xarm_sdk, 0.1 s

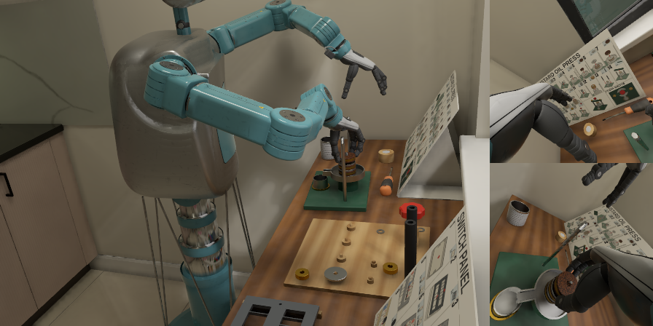R 472 14 125, 0 0 -100, 80 60 0, 47, tips 15 15 124, 24 76 126, 7 77 125. L 543 166 262, 0 0 -100, -100 -8 0, 96, tips 15 12 123, 24 -105 124, 6 -106 125. Base. Camera 380 -1303 680, -14 91 -39, 99 10 -12
right.set_servo_cartesian([471.8, 13.6, 125.1, 179.8, -0.1, 127.0])
right.set_gripper_position(416)
right.move_thumb(14.8, 14.9, 124.2)
right.move_index(24.1, 76.4, 125.5)
right.move_middle(6.6, 77.2, 125.4)
left.set_servo_cartesian([543.1, 165.5, 262.2, -179.9, -0.1, -85.5])
left.set_gripper_position(850)
left.move_thumb(15.2, 12.0, 123.1)
left.move_index(23.9, -105.4, 124.4)
left.move_middle(6.0, -106.2, 125.3)
base.move(0.0, 0.0, 0.0)

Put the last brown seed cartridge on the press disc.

right.set_servo_cartesian([471.8, 13.6, 160.1, 179.9, -0.1, 127.0])
right.set_gripper_position(501)
right.move_thumb(14.8, 7.9, 124.2)
right.move_index(24.1, 84.4, 125.6)
right.move_middle(6.6, 84.2, 125.4)
left.set_servo_cartesian([543.0, 165.6, 262.3, -179.9, -0.1, -85.5])
base.move(-0.2, -0.2, 0.0)
